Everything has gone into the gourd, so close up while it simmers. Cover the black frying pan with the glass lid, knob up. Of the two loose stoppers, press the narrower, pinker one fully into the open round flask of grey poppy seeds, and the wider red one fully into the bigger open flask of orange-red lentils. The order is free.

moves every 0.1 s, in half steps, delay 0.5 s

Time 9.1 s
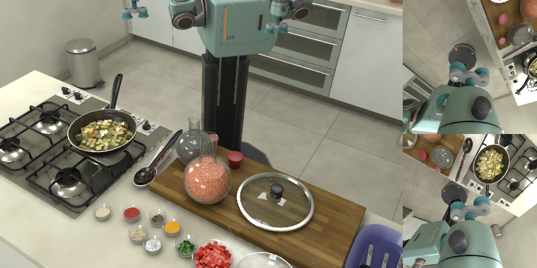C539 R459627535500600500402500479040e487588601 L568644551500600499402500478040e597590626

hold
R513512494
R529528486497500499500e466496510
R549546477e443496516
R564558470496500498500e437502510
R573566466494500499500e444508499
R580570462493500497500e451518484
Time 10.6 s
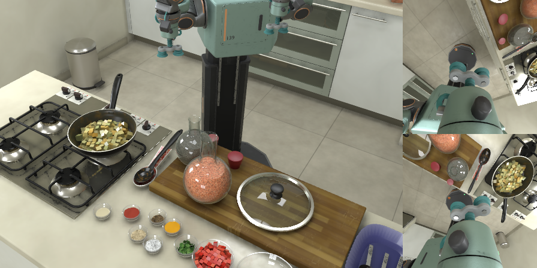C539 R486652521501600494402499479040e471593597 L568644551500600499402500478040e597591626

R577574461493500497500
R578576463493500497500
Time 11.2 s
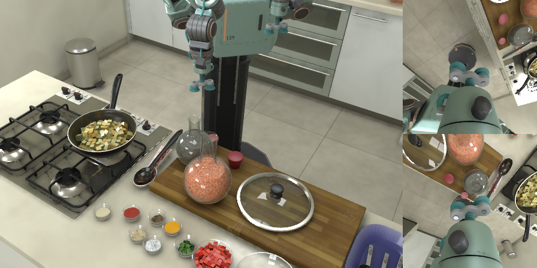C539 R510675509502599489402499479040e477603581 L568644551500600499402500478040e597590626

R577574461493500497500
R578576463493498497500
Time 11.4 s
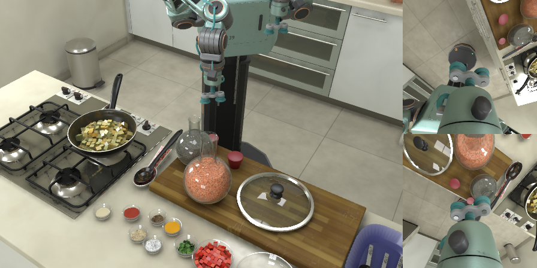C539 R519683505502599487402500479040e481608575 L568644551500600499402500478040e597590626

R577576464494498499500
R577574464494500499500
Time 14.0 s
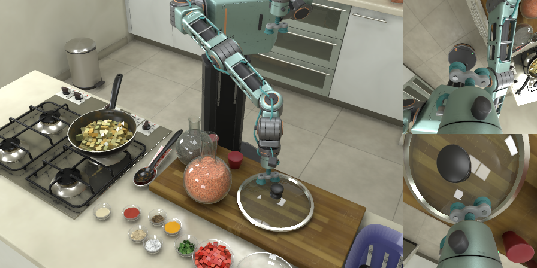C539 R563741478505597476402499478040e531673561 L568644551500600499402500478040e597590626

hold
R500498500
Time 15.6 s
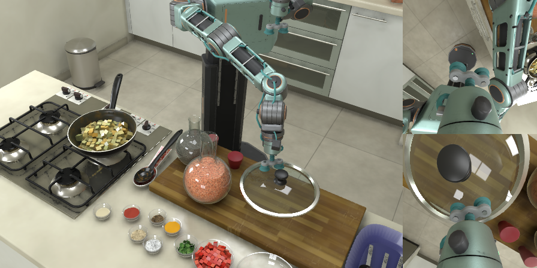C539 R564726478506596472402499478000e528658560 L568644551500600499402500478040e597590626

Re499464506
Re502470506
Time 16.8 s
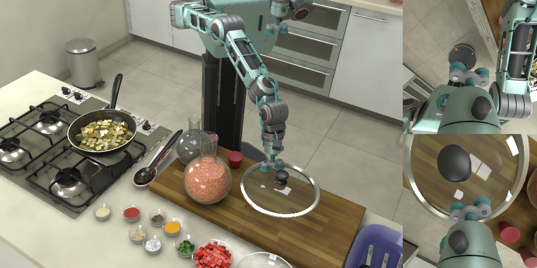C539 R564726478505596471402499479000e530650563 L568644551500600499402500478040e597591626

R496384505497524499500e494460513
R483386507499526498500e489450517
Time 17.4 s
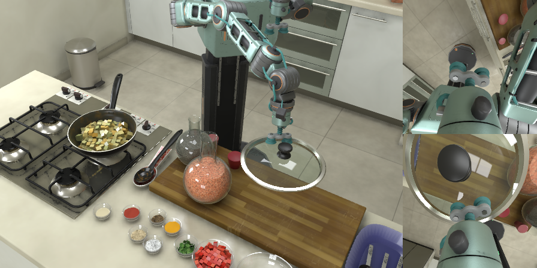C539 R566696479500596471400500499000e531639567 L568644551500600499402500478040e597590626

R399464540497528499500e464414548
R395482541498526501500e461426543
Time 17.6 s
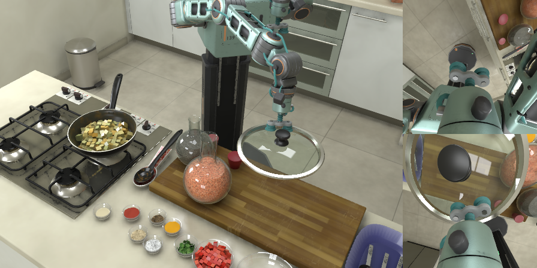C539 R563685479498596471400500509000e530635568 L568644551500600499402500478040e597590626

R392496543499524503500
R391502541499522503500
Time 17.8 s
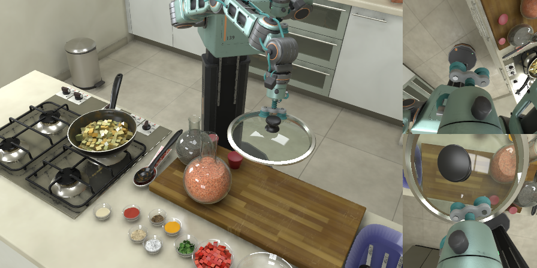C539 R555674483494596472403500522000e527622574 L568644551500600499402500478040e597591626

R391504541498522501500
R391504541498522501500
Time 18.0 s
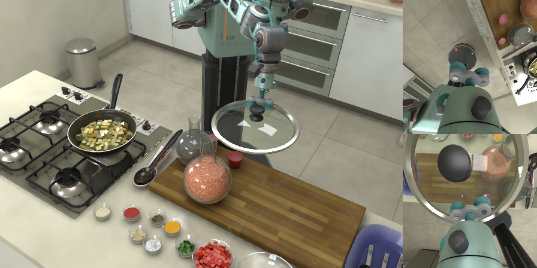C539 R544670487492596472405501533000e523612579 L568644551500600499402500478040e597591626

R392504543500520500500
R393506542501520502500e469474525
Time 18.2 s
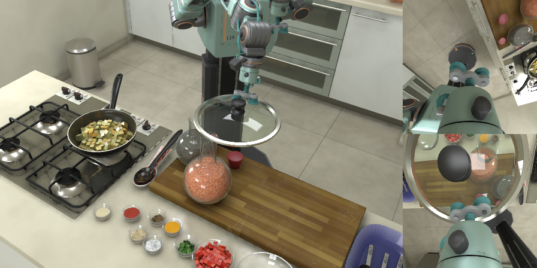C539 R536670490490596473408501539000e520609581 L568644551500600499402500478040e597591626

R392510540499522503500e475478524
R395516541498522501500e474482519
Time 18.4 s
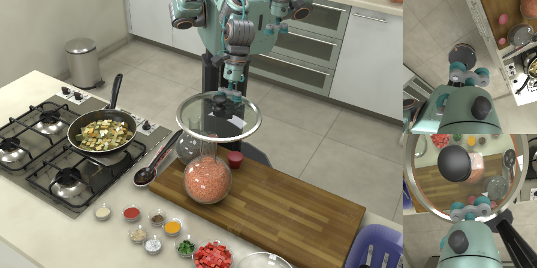C539 R524670495487596474411501546000e516603585 L568644551500600499402500478040e597591626

R398520541498522501500e468484514
R396528542499524503500
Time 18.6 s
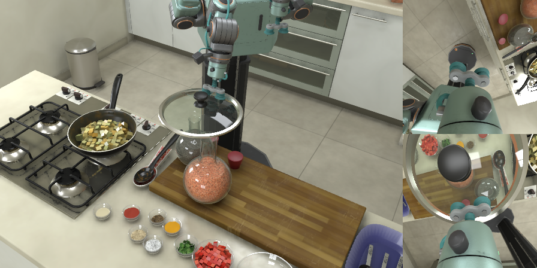C539 R510671500486596475416502554000e509597590 L568644551500600499402500478040e597590626

R399534540499524503500
R402542541498522501500
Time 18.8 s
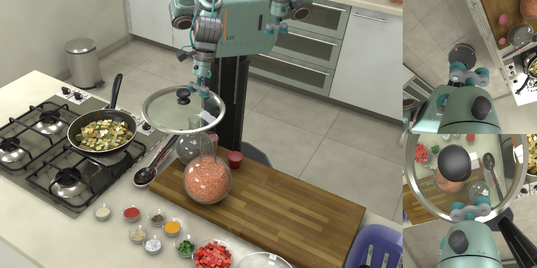C539 R502672504484596477419501559000e507596592 L568644551500600499402500478040e597591626

R406548538498522501500
R408554539501524502500
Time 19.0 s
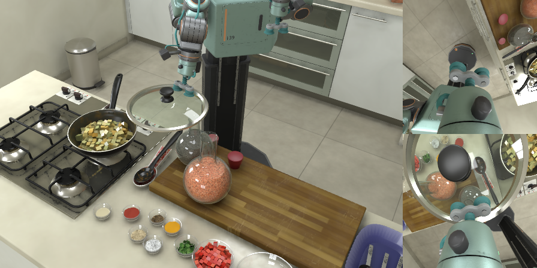C539 R491675508483596478424502566000e504594594 L568644551500600499402500478040e597591626

R414560537501522502500
R417566538498522501500
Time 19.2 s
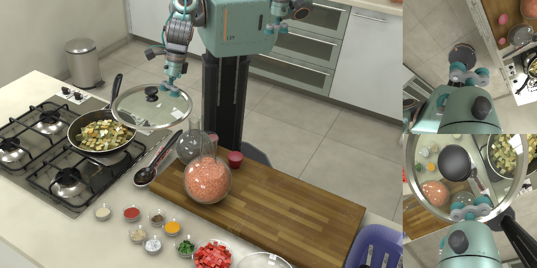C539 R480678512481596480431501572000e500592595 L568644551500600499402500478040e597590626

R421570536498522501500
R424570533499522503500
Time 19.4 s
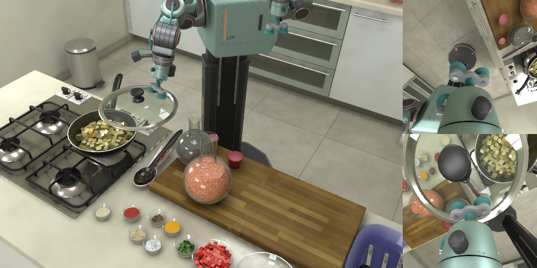C539 R470683517480596481436502577000e495592595 L568644551500600499402500478040e597590626

R436564530499518503500
R449550524499514503500
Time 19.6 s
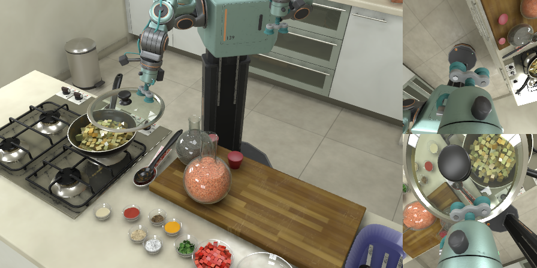C539 R460690521478596484443501582000e490593593 L568644551500600499402500478040e597590626

R469530515499510503500
R490512507
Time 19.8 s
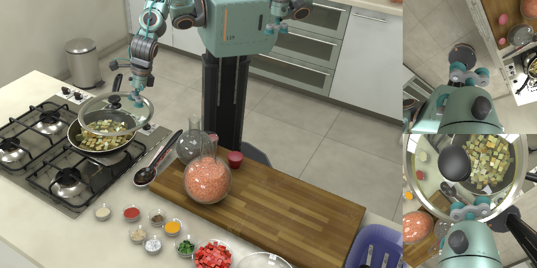C539 R452697525478596485450502587000e485594591 L568644551500600499402500478040e597590626

hold
hold
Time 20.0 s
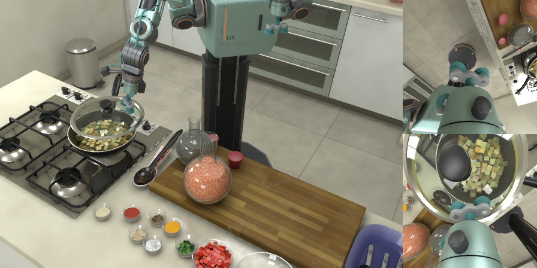C539 R442707529476596488458501591000e477599586 L567644551500600499402500478040e597590626

hold
hold
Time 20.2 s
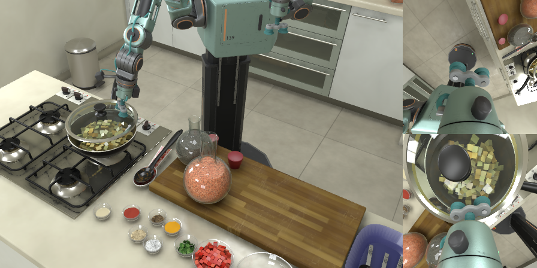C539 R438711531476596489462501592000e475601584 L567644551500600499402500478040e597590626

R499516503499500503500
R501534504501500504500
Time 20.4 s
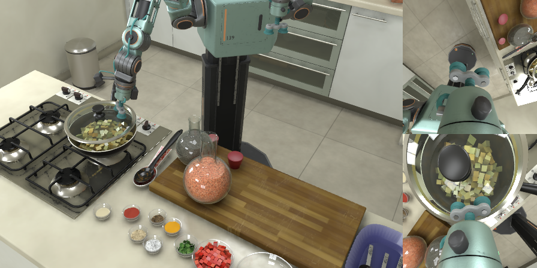C539 R438711531476596489462501593000e475601584 L567644551500600499402500478040e597590626

R502536503
R502522499
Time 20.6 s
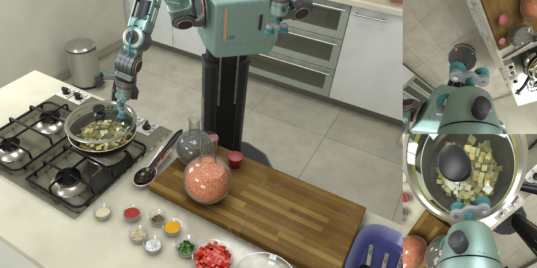C539 R438711531475596489462501593000e475601584 L568644551500600499402500478040e597590626

R500516500
R501512502
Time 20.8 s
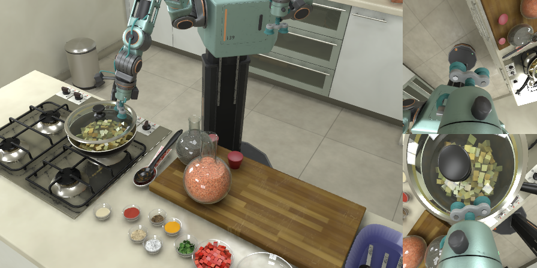C539 R438713531475596489462501592000e475602583 L568644551500600499402500478040e597590626

R501506504
R501500502
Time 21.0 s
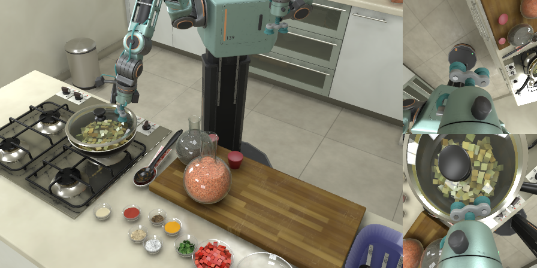C539 R438717531474596490462500592000e474604580 L568644551500600499402500478040e597590626

hold
hold
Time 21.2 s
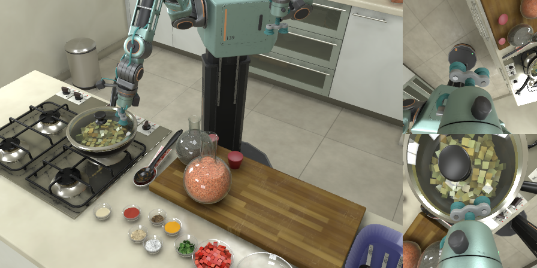C539 R438719531474596490462500592000e474606579 L568644551500600499402500478040e597590626

R500502500500500500530
hold
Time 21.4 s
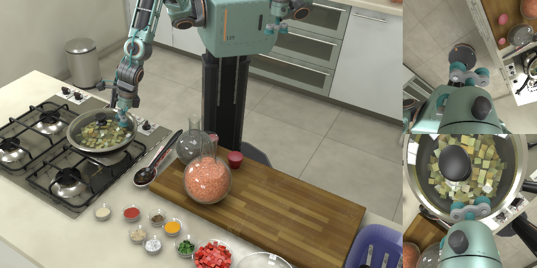C539 R439720531474596489462500592000e474606578 L568644551500600499402500478040e597590626

hold
hold
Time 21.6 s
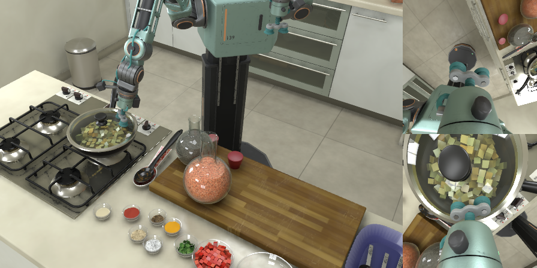C539 R439720531474596490462500592000e474606578 L568644551500600499402500478040e597590626

hold
hold
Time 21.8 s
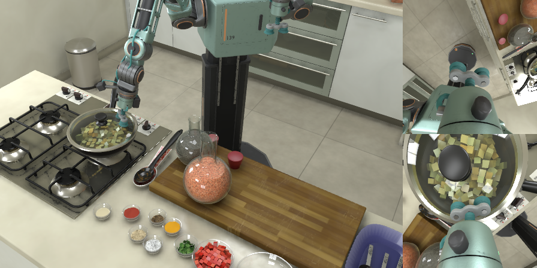C539 R439720531475596490462500592000e474606578 L568644551500600499402500478040e597590626

R503496501
R516478502
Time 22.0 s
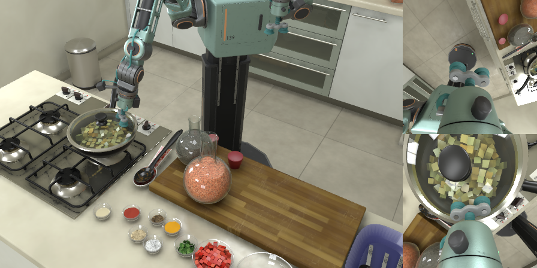C539 R439720531475596490462500592040e474606578 L568644551500600499402500478040e597590626

R533460502502500499500
R565456500502500496500
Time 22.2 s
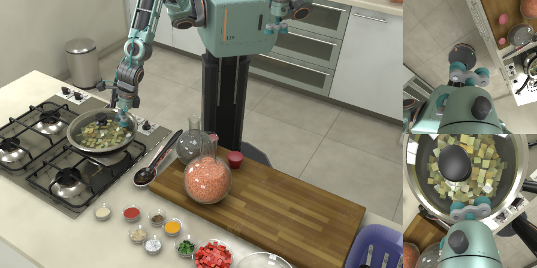C539 R439721531474596490462500592040e474606578 L568644551500600499402500478040e597590626

R593462496504500492500
R608474496505500489500
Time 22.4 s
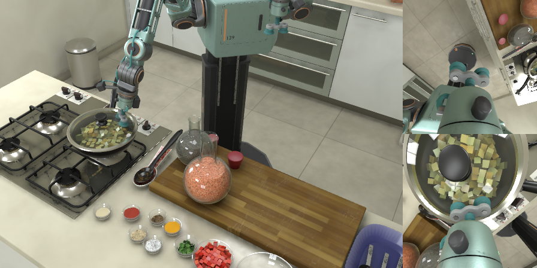C539 R439720531474596490462500592040e474606578 L568644551500600499402500478040e597590626

R611484494505500489500
R613488493505500489500
